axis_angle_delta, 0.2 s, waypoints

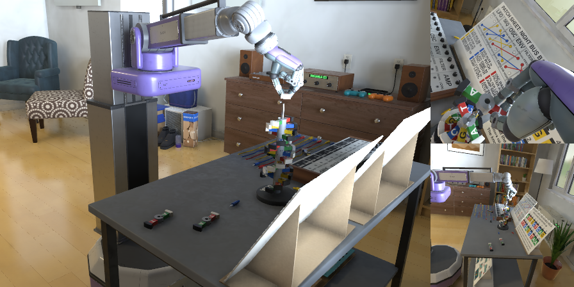R 741 -135 335, -3 10 -99, 82 57 3, 8, tips 15 35 121, 23 59 122, 6 58 123, -8 28 64, -17 31 56. Base. Camera 1260 -1090 525, -60 74 -31, 77 63 3

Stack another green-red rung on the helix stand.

position: -0.1 -0.2 -2.0; rotation: 0.47 -0.52 0.71 1.9; gripper: 0.0; thumb: 0.1 1.6 -0.6; index: -0.1 -0.6 -0.2; middle: -0.1 -1.1 -0.5; ring: 0.0 0.0 -0.1; little: 0.1 0.0 0.1
base: 0.0 0.0 0.0
